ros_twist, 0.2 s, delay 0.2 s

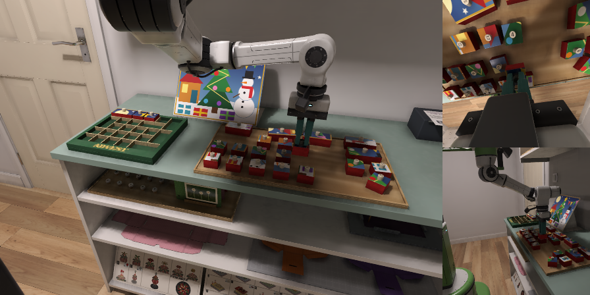R 592 -274 100, 0 0 -100, -1 -100 0, 12. Base. Camera -86 -238 467, 82 23 -52, 27 -96 0

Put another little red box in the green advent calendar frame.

twist: {linear: {x: 0.063, y: 0.222, z: 0.005}, angular: {x: 0.01, y: 0.00, z: -0.63}}
gripper: {position: 0.000}
cmd_vel: {linear: {x: 0.000, y: 0.000}, angular: {z: 0.00}}
